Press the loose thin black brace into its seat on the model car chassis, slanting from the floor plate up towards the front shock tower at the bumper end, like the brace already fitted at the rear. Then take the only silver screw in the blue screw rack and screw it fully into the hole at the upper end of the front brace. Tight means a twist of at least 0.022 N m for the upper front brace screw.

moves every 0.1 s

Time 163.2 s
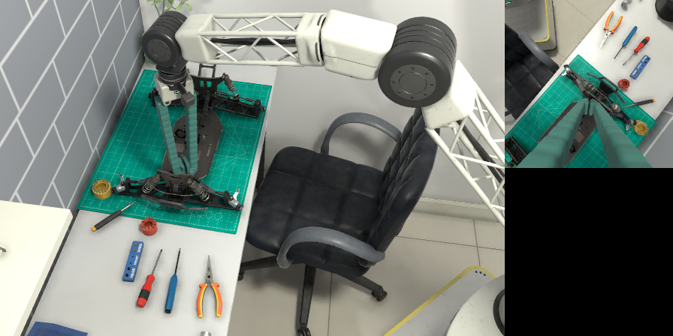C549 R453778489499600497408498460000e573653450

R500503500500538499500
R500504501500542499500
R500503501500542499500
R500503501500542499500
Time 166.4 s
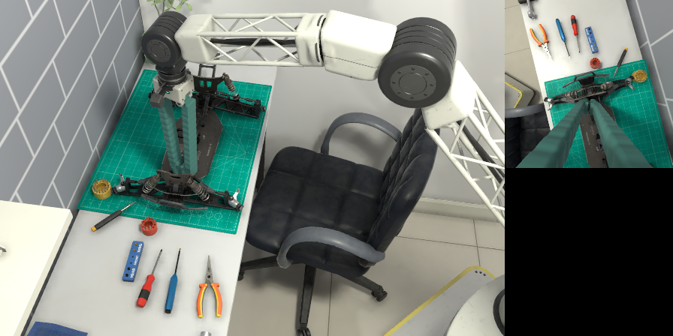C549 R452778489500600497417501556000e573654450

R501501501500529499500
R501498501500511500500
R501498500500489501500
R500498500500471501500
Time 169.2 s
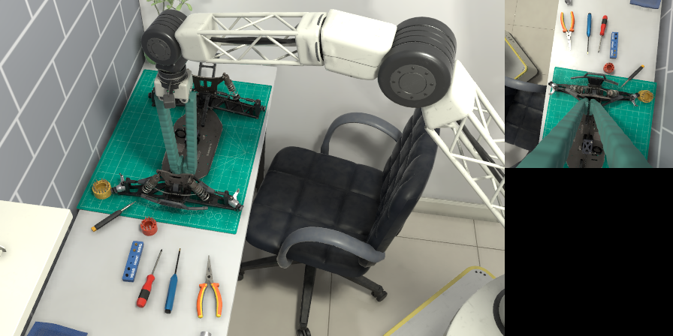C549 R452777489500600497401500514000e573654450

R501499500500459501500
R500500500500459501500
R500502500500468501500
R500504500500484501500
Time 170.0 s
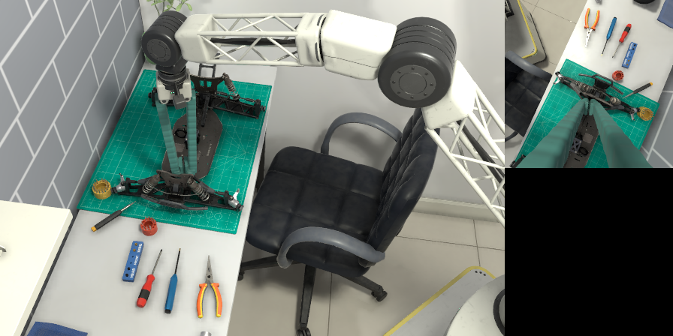C549 R452778489500600497400499492000e573654450

R500503500500543499500
R500503501500542499500
R500504501500542499500
R501503501500543499500
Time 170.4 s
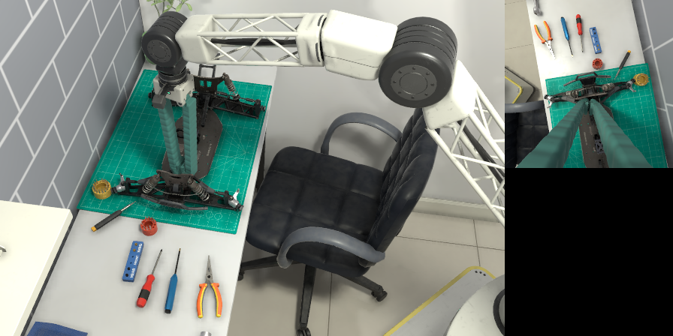C549 R452778489499600498414500551000e574653450

R501503501500535499500
R501503501500519499500
hold
hold
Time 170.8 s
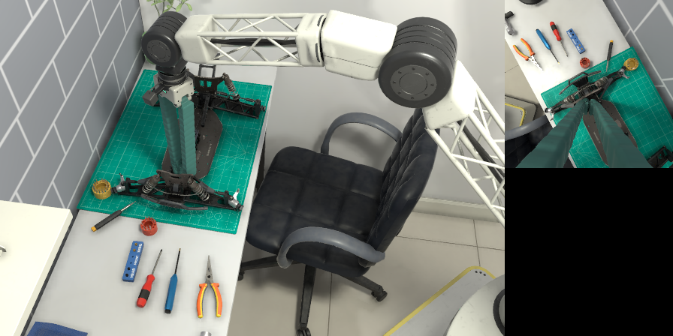C549 R452778489499600498429501570000e573653450

R501500501
R501498501500498500500
R501498501500483500500
R500498500500468501500
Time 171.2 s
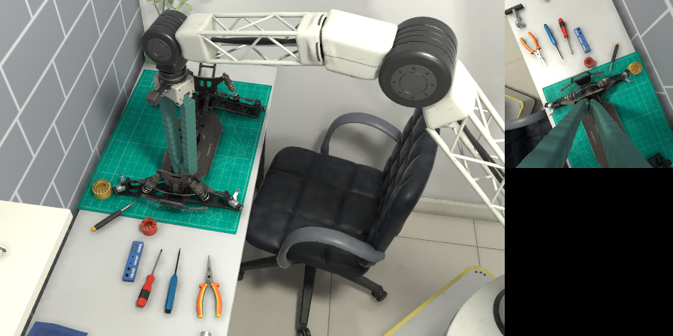C549 R453777489500600498418501557000e574653450

R500500500500461501500
R500499500500459501500
R500500500500458501500
R500500500500458501500
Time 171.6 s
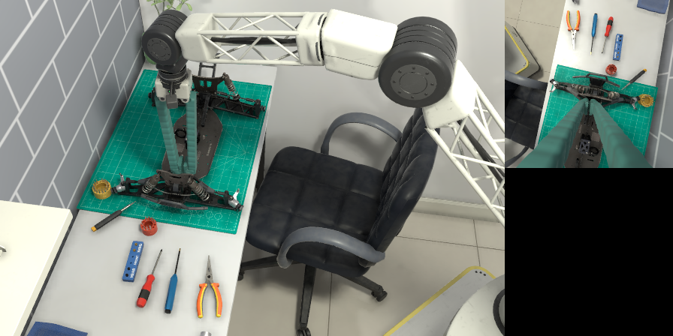C549 R453777489499600497400499499000e574653450

R500500500500463501500
R500503500500478500500
R501505500500492500500
R500508499501499500500
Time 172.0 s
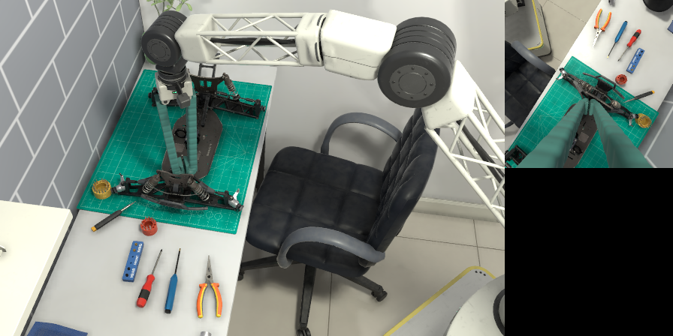C549 R453778489499600497404499472000e573654450

R500511499502500500500
R500515498503500500500
R501516498503501500500
R501518498503501500500
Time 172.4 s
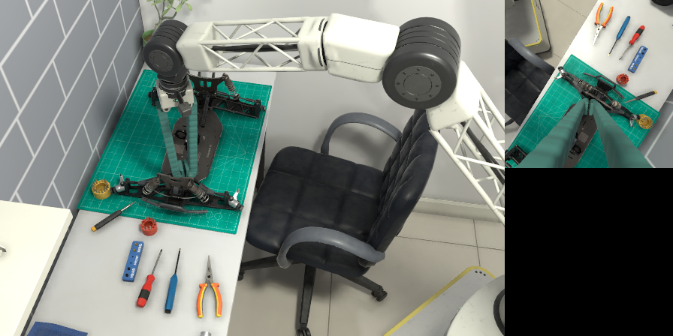C549 R452781488498600502404499472000e574652448

R501520498503500500500
R501517499
R501514500500501500500
hold
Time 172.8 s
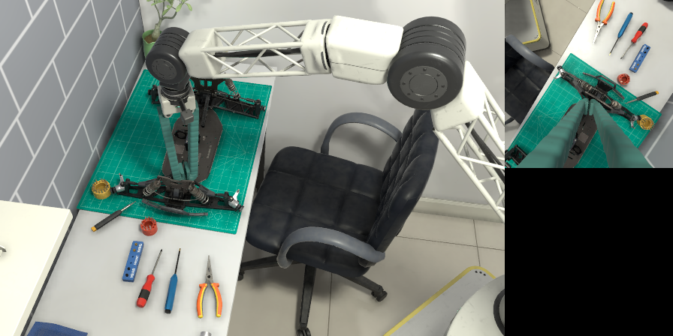C549 R453782488497600505404499471000e576650446

hold
R500514501499517500500
R500514500499534500500
R501514500498542501500
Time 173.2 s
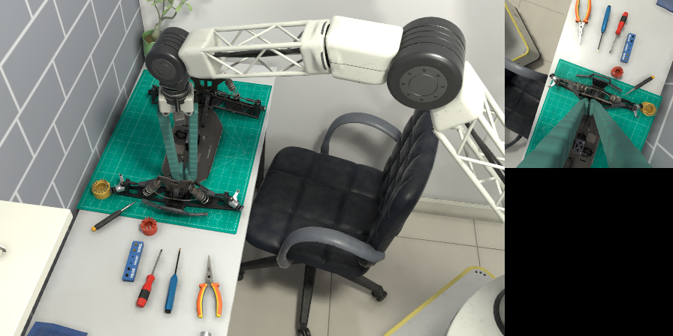C549 R453782488497600505400498494000e575651446

R500514501498542501500
R501514501499533501500
R500501500501485499500
hold
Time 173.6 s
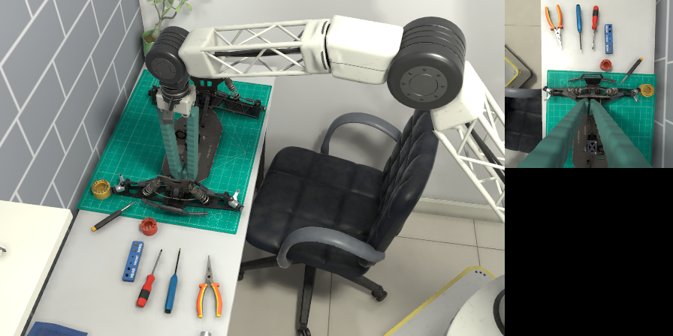C549 R452781488497600505402496519000e576650446

hold
hold
R501509500
R501506501
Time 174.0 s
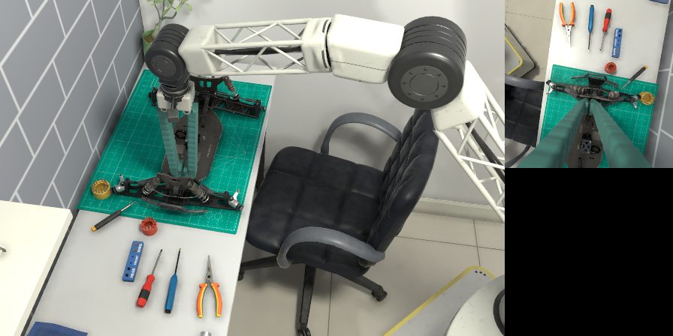C549 R452780488497600505401497511000e576650446

R501501502
R501496502497500499500
R501491503494500498500
R501493502493501498500
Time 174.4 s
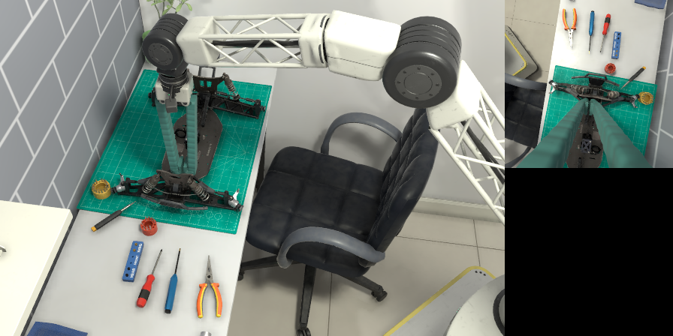C549 R453777489499600500401499511000e575652448

hold
R500499501
R500499500
hold
hold
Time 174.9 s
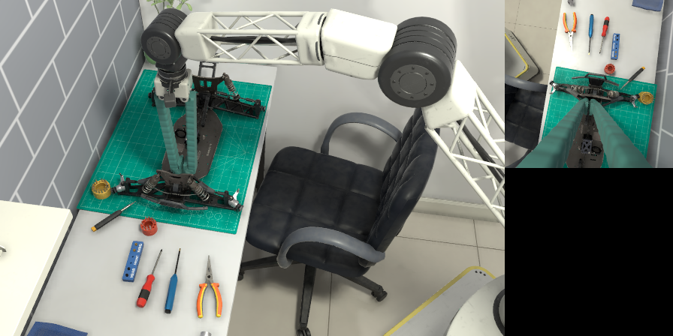C549 R453777489500600497401500512000e574654450

hold
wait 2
R500501501500483500500
R500502501500465501500
R500504501500466501500
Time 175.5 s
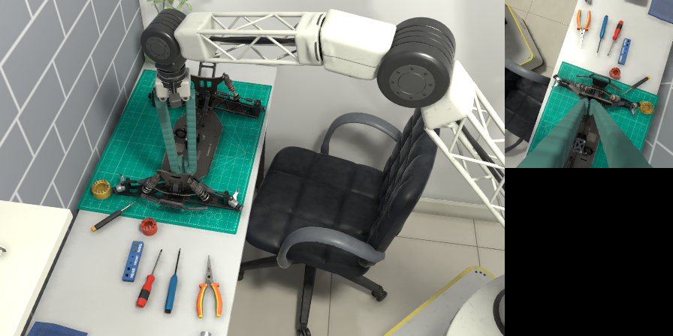C549 R453777489500600497401500487000e573654451

R501504500500483501500
R500507500501495500500
R501510499
R501514499502501500500
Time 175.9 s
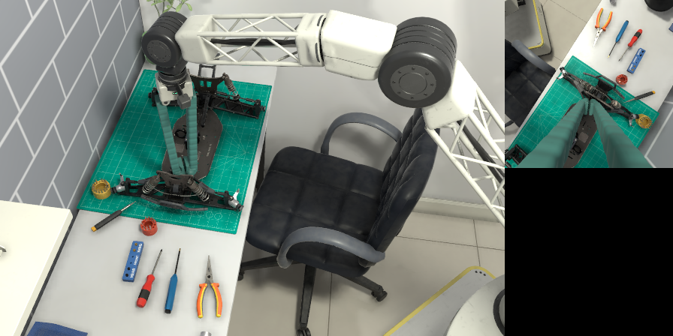C549 R453779489500600498404499471000e573654450

R501515499503501500500
R501517498504500500500
R501521498503501500500
R501519499502501500500
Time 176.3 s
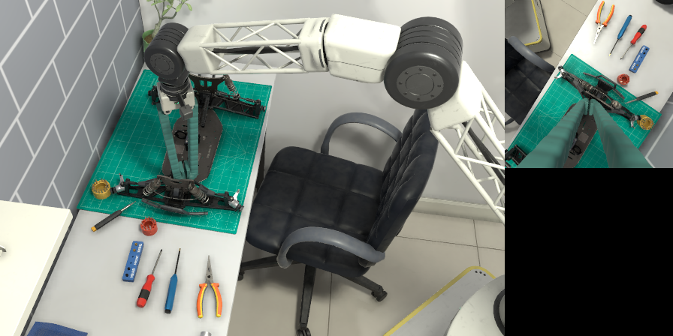C549 R453782488498600503404499471000e575651447

hold
hold
R500515500500518500500
R501515500499535500500
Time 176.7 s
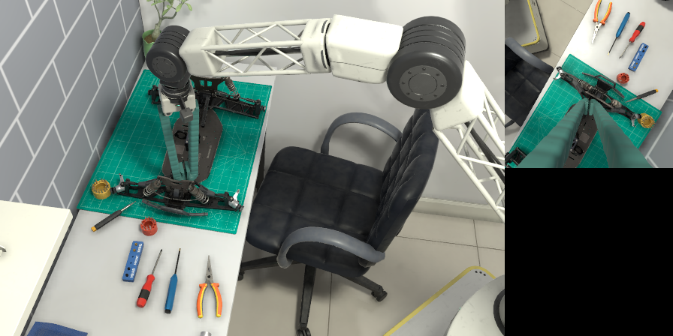C549 R453782488497600504402498480000e576650446

R500515501499541500500
R500515501499539500500
R500515501500526500500
hold
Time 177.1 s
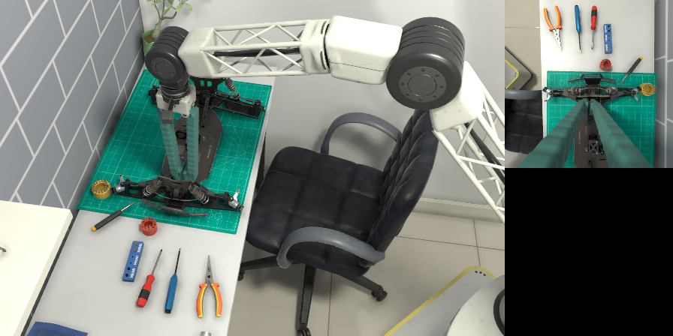C549 R453782488498600504404497528000e575651446

hold
hold
R500509503
R500502503
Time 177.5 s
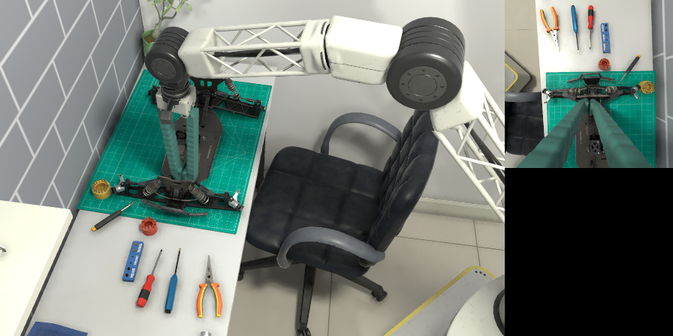C549 R453782488498600504405497531000e575651446

R500493504
R501484504500501500510
R500473505500501501507
R501463504501501503521
